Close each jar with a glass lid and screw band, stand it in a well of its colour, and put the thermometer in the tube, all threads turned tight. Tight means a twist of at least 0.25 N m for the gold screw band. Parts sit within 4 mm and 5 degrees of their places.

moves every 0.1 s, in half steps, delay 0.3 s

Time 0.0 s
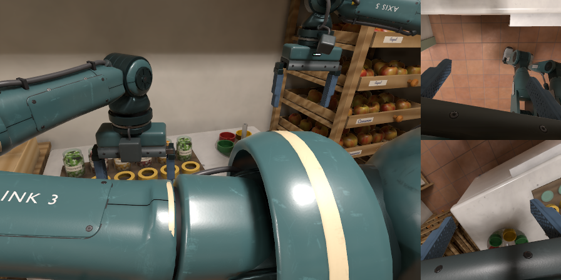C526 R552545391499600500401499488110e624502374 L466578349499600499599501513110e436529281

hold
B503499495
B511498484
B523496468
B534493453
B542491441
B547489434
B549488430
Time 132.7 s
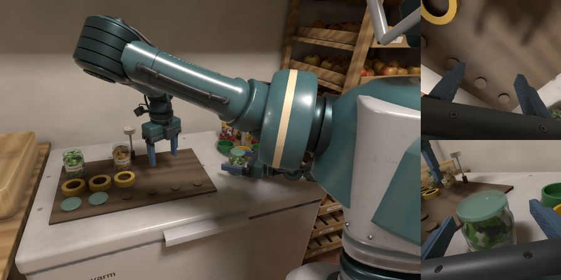C526 R520614443410510542543500590108e635586390 L463606421500600500566500576073e459515356

L399520475500474500500
L402522476499474502500
L406520477499476502500
L416518481499480502500
L436514483500484500500
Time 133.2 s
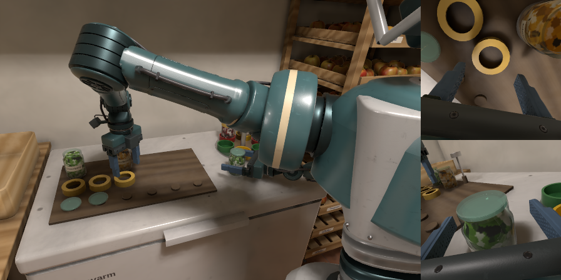C526 R520614443410510542543500590108e635586390 L436611414501600500545499589073e458518353

L459508490500490500500
L480502495499494502500
L496500499499498502500
L500500500
hold
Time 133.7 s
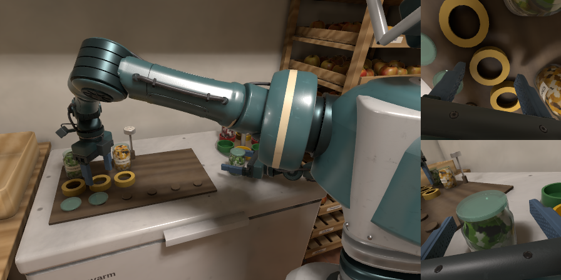C526 R520614443410510542543500590108e635586390 L419615409501600500531500595073e456523356

R500500500500498500468 L500502500
R501500496500496500500 L503514499
R501500492501494498500 L501524498
R501500492501494498500 L500528500
R501500498500496500463 L500524500
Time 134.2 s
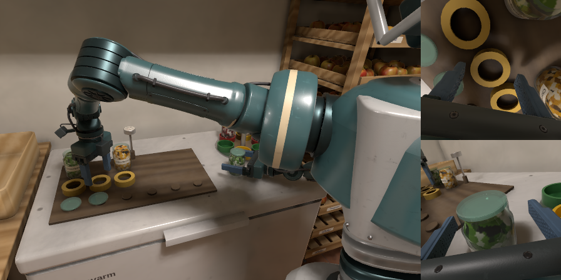C526 R520614443410510542542500591100e635585390 L418615409500600500531500595073e456523356

R500500500 L502518501
L500512500
L500506500
hold
hold
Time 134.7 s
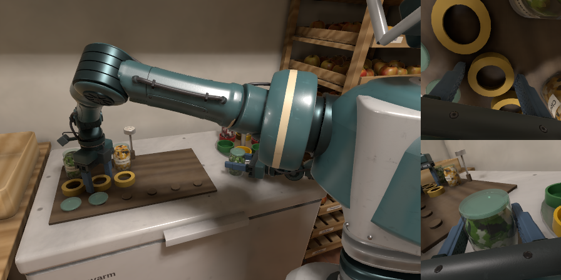C526 R520614442408511539539500592058e635581393 L419621409500600500531500595073e456526358

L500500500500500500460
R500500500500500500490 L500500500500500500460
L500500500500500500460
L500500500500500500460
L500500500500500500490
L500500500500500500490
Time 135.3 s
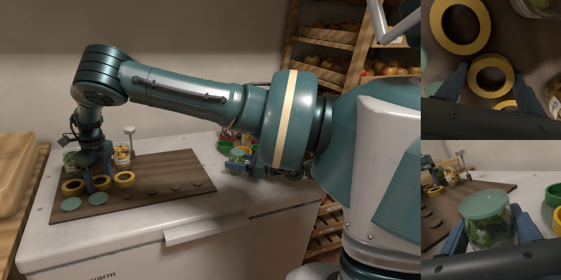C526 R520614442408511539539500592057e635582393 L419622409500600500531500595061e456526358

L500490500500500500490
L500474500
L512452502500498500500
L530432506500496500500
L555428513500492500500
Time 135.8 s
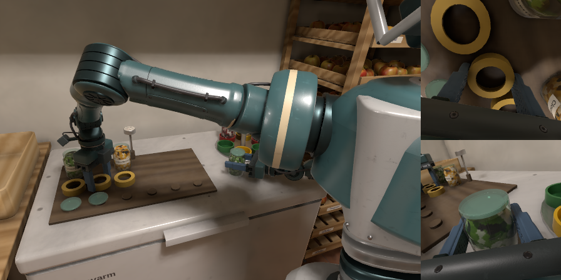C526 R520614442408511539539500592057e635581393 L419620409500600500531500595060e456526358

L576442519500488500500
L591460524499486497500
L599476525499486497500
L605488527501484498500
L603494526501484498500
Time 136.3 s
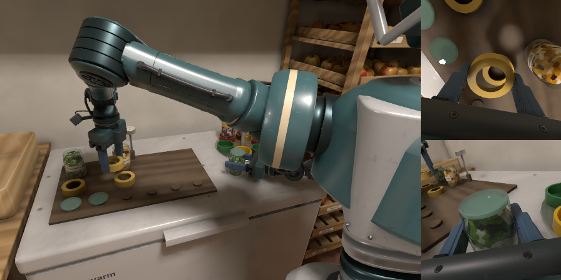C526 R520614442408511539539500592057e635581393 L432604412499600500524500597060e459516352

L603496526501484498500
L603496526500484500500
L605496527500484500500
L603496526501484498500e494510534
L606496525501484498500
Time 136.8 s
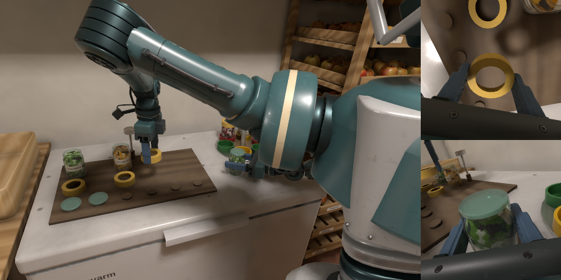C526 R520614442408511539539500592057e635581393 L460602420500600500510500600060e462510355

L603496526501484498500
L603498526500484500500
L603496526500484500500
L603496526501484498500
L603496528501484498500
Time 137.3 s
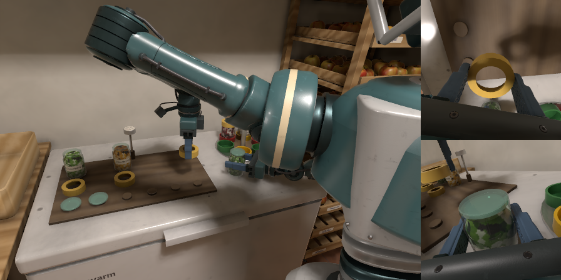C526 R520614442408511539539500592057e635581393 L488601428500600500496500600060e460512365

L599496527501484498500
L595496525500484500500
L579496522500486500500
L556498516500490500500
L533500508
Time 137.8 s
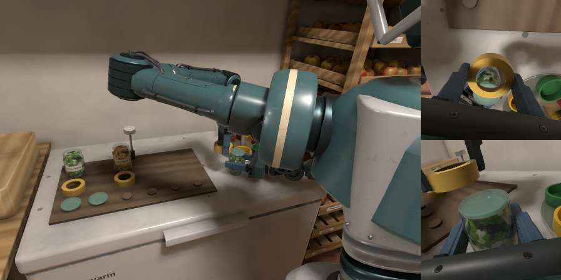C526 R520614442408511539539500592057e635581393 L515600435500600500482500598060e458532385

hold
L502500501
hold
hold
L501512498
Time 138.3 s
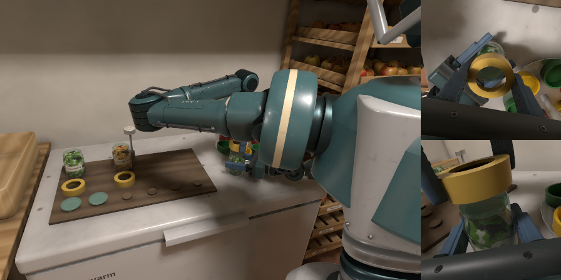C526 R520614442408511539539500592057e635581393 L525599438500600500476500597060e464556397

L499524497
L499526497
L500522500
L500518500
L500512500501502498500
L500508500499516497500
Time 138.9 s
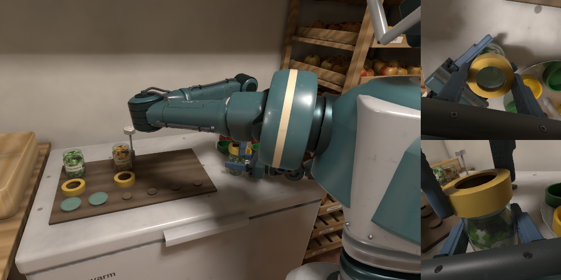C526 R520614442408511539539500592057e635581393 L525603438500600500476500597060e464556397

L500506500500536500500
L500506500500566500500
L500506500500594500500
L500506500500608500500
L500506500502610501500
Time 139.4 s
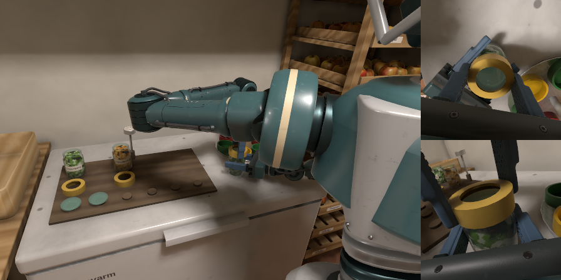C526 R520614442408510539539500592057e635581393 L525606438500600500488500599059e463556396

L500506500502608501500
R500500500 L500504500502610501500
L500504500502610501500
L500504500502610501500
L500504500502610501500
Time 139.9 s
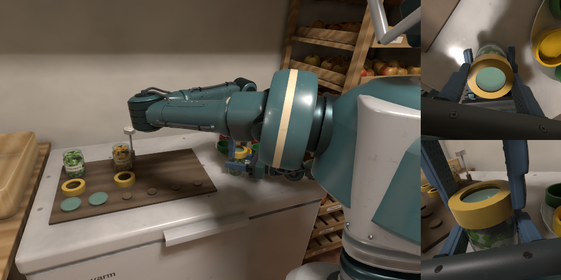C526 R520614442408510539539500592057e635581393 L525606438500600500573500569059e463556396

L500504500502610501500
L500504500503610499500
L500504500503610499500
L498504499502610501500
L500504500502610501500
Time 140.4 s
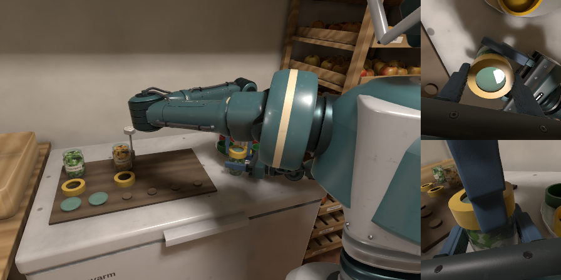C526 R520614441408510539539500592057e635582393 L525606438500600499597500475059e464556397

L498502499502610501500
L498502499502610501500
L498502499502610501500
L499502502502610501500
L499502502502610501500
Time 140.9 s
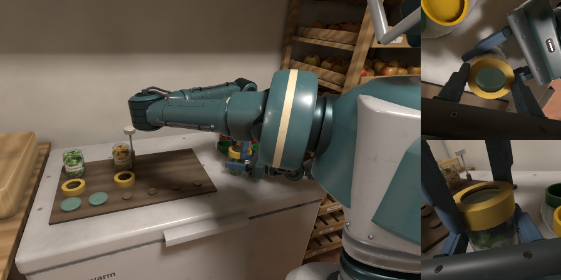C526 R520614442408511539539500592057e635581393 L526606438500600500531500405059e463555397

L499502502503610499500
L497502501503608499500
L499502502503610499500
L499502502503610499500
L499500502503608499500
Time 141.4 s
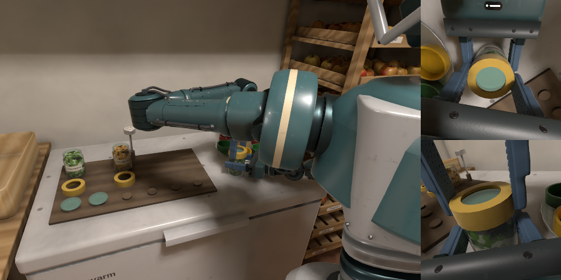C526 R520614442408511539539500592057e635581393 L525606438500600499437499423059e463555397

L499500502503610499500
L499500502503610499500
L502500501503608499500
L502500501503600499500
L502500501501566498500
